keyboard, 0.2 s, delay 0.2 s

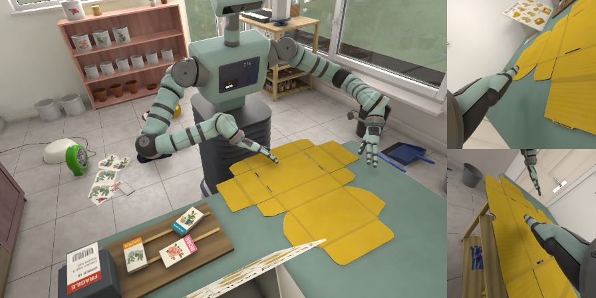R 66 679 802, 12 99 -4, 90 -13 -41, 24, tips 47 87 63, 22 118 84, 3 128 86. L 463 656 752, -9 98 -20, 25 22 94, 25, tips 47 -87 63, 22 -120 82, 4 -129 86. Base. Camera 1467, -5 60 80, 100 9 0

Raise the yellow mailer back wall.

R> d10 f12 w16 k1 q3 l2 x1 L> d14 f18 s24 k3 e4 j1
